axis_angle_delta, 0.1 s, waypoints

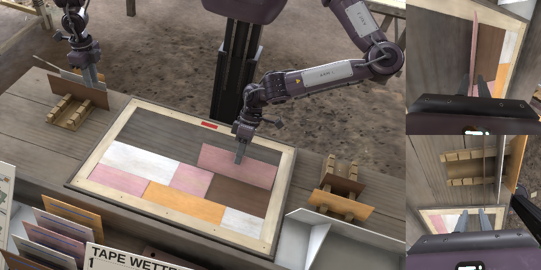R 381 -388 146, 9 18 -98, -100 1 -9, 24. L 435 141 61, 47 0 -88, 88 -1 47, 19. Base. Camera 1226 204 979, -67 -16 -73, -32 94 9

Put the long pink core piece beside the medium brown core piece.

right position: 0.0 0.0 0.0; rotation: 0.01 -0.98 -0.18 0.9
left position: 0.0 0.0 0.0; rotation: 0.26 0.91 -0.31 0.5; gripper: 2.6
base: 0.0 0.0 0.0
